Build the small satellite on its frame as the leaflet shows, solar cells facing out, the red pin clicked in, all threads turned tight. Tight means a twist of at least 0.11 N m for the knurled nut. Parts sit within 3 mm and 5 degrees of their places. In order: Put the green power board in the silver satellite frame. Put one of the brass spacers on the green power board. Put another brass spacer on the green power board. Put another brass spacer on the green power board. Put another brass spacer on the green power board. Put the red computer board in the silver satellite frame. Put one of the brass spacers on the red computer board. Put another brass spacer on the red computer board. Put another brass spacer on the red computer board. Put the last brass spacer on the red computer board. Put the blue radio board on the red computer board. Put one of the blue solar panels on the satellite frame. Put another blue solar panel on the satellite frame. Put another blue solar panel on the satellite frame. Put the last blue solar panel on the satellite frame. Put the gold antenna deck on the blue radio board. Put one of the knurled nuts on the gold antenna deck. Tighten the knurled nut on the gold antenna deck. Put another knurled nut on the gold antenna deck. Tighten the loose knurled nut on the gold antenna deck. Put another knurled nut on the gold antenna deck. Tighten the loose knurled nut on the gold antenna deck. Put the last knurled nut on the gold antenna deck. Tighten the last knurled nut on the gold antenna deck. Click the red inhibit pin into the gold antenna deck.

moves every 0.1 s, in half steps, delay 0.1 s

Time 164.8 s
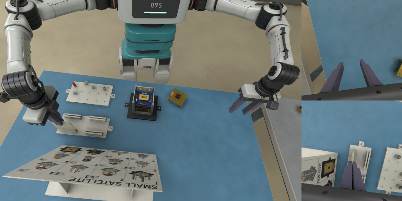C559 R419663317500600500505500600002e396593389 L612661334500600500400500509052e628590407

R542468511502434499500
R557466516502426499500
R569466520500426500500
R573468522500426500500
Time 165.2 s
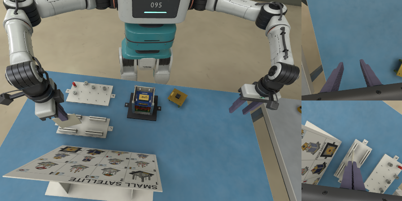C559 R429656320500600500456500590002e398591388 L612661334500600500400500509052e628590407

R578470522500424500500
R580472523502424499500e522482486
R582474524502426499500e525480484
R584474525502426499500
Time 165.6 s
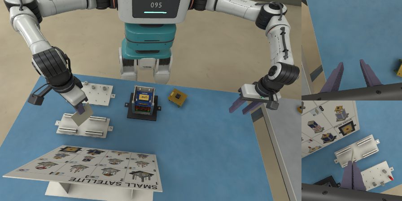C559 R446650325499600500414499552002e402587385 L612661334500600500400500509052e628590407

R584474525500426500500
R584476525500424500500
R584476525501424497500
R584478525501426497500
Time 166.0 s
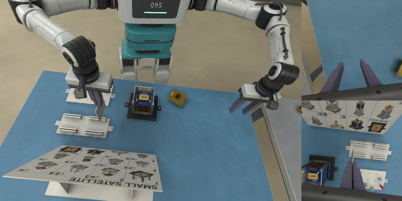C559 R465644331499600500400499497002e410585380 L612661334500600500400500509052e628590407

R584480525500426500500
R584480525500424500500
R582482524500424500500
R576484523502426499500
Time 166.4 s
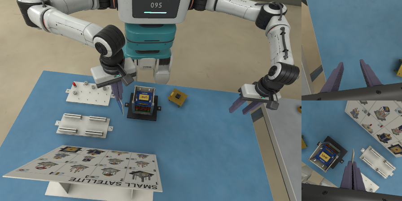C559 R483639336499600500418499443002e421583375 L612661334500600500400500509052e628590407

R572488521502426499500e550490485
R568492518499426498500
R558496518499428498500
R545502514500434500500
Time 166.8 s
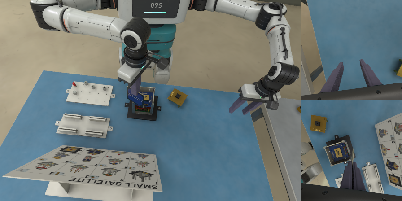C559 R499637341500600499461499408002e432582371 L612661334500600500400500509052e628590407

R526508507502452499500
R511512502502472499500
R503508501499488498500
R500504500
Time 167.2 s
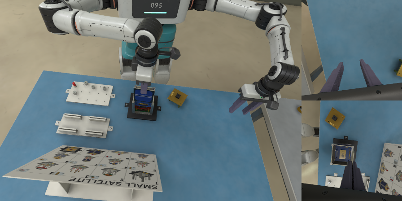C559 R504639342500600500491500400002e435583370 L612661334500600500400500509052e628590407

hold
hold
hold
R500504500
R500508500
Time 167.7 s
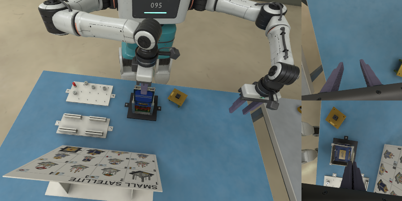C559 R504639342501600499491499400002e434584370 L612661334500600500400500509052e628590407

R500510500
R500510500
R500510500
R499508498
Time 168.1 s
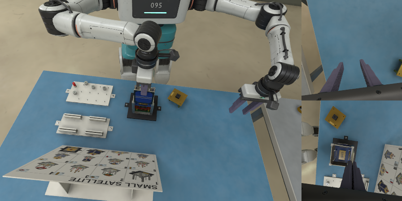C559 R504642342501600499491500400002e434585370 L612661334500600500400500509052e628590407

R499508498
R500510500
hold
hold
